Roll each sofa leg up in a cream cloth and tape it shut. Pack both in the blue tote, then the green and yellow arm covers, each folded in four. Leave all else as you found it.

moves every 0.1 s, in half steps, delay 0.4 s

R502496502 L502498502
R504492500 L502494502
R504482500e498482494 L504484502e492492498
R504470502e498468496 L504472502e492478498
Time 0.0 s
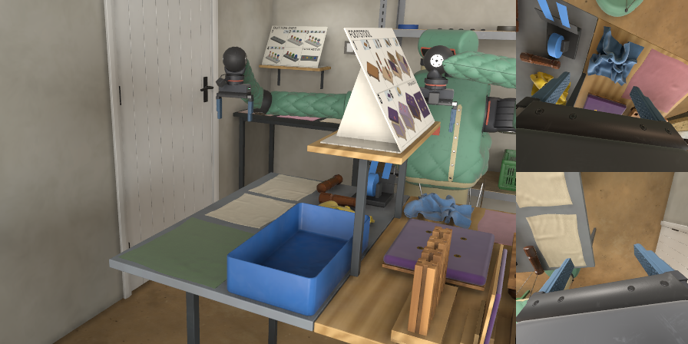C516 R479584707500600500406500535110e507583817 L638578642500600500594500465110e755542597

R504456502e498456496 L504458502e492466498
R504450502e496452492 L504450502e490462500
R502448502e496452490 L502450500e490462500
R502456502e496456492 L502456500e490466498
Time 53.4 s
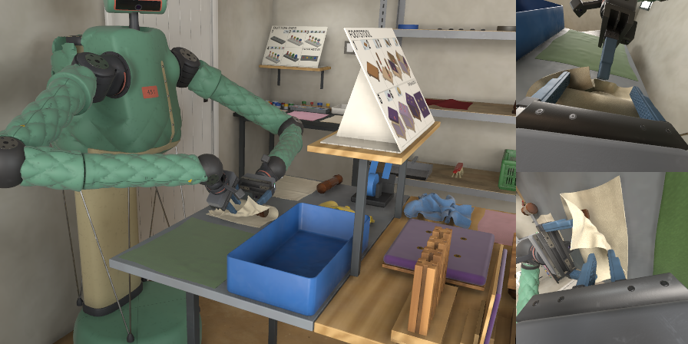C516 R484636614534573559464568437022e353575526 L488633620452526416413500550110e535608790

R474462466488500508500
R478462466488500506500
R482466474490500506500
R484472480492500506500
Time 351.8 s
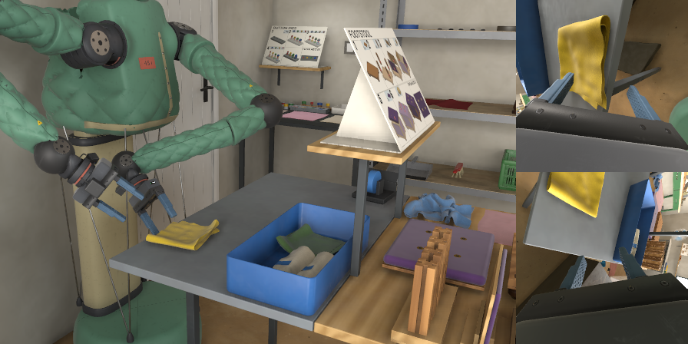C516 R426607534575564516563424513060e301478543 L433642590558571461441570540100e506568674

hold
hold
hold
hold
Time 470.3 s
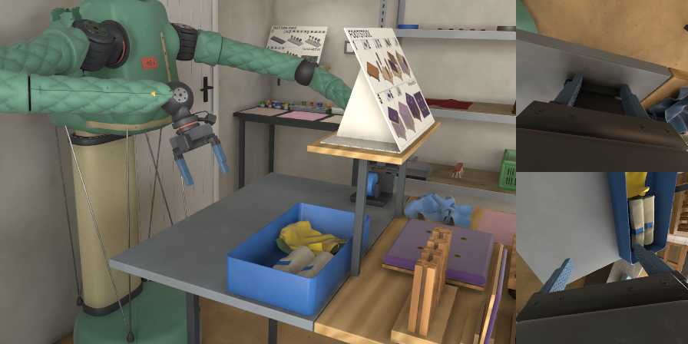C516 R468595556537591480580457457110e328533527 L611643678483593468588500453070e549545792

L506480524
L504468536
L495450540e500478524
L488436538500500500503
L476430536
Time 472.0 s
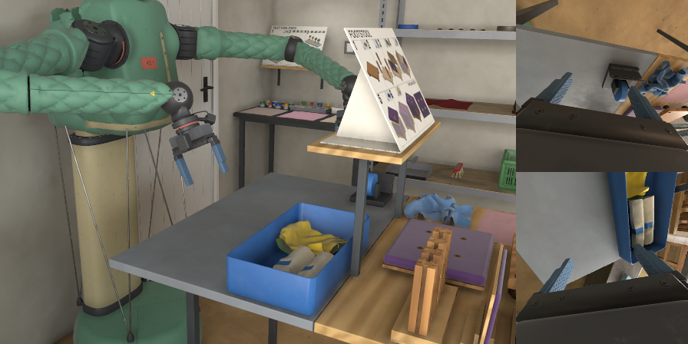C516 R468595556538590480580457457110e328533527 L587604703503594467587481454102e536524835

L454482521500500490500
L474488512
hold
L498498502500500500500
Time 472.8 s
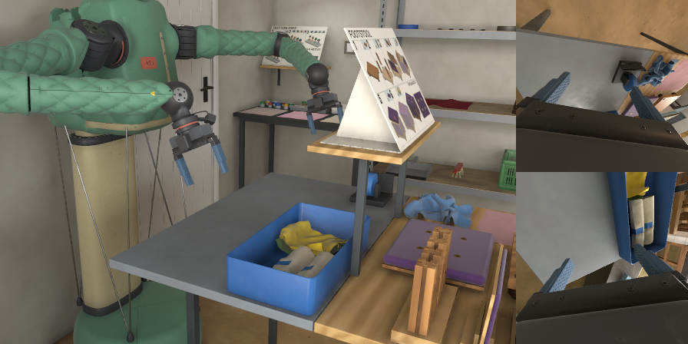C516 R468595556538590480580457457110e328533527 L567594713520592466583466455109e523520852

hold
hold
hold
hold
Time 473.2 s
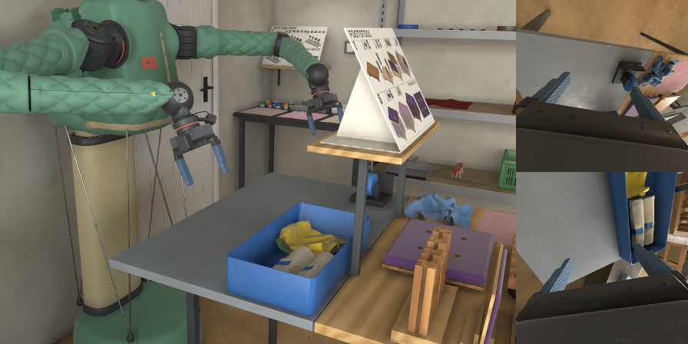C516 R468595556537591480580457457110e328533527 L567595713520592466583466455109e523520852

hold
hold
hold
hold
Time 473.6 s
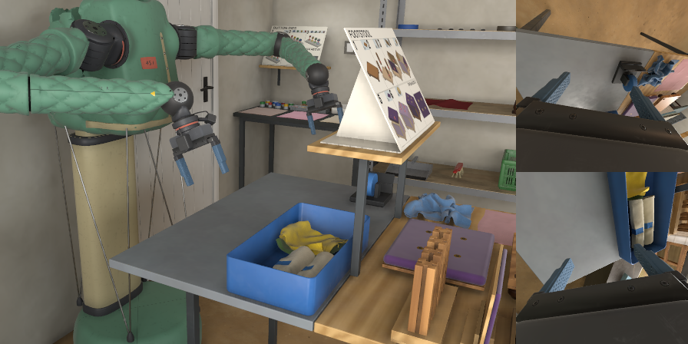C516 R468595556537590480580457457110e328533527 L567594713520592466583466455109e523520852

hold
hold
hold
hold
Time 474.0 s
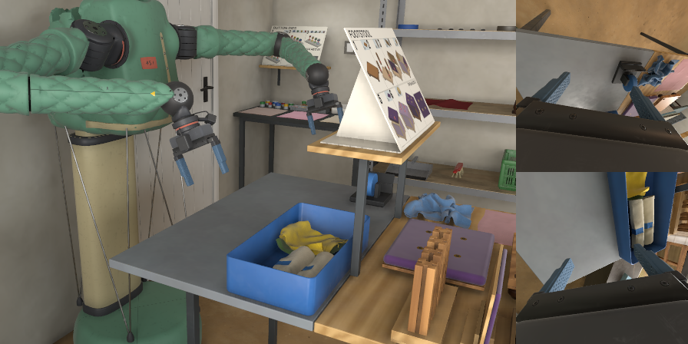C516 R468595556537591480580457457110e328533527 L567595713520592466583466455109e523520852

done
